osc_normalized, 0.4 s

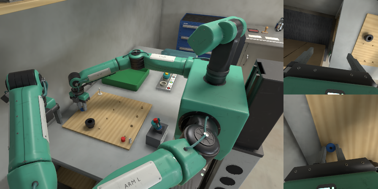R 746 -35 26, -1 -1 -100, -100 3 1, 30. L 571 341 278, 1 0 -100, 0 -100 0, 110. Camera 118 619 767, 27 -75 -60, -94 -35 2

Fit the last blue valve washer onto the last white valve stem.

[-0.004, -0.150, 0.329, -0.003, 0.005, 0.001, 0.53, 0.000, 0.000, 0.000, 0.000, 0.000, 0.000, -1.00]
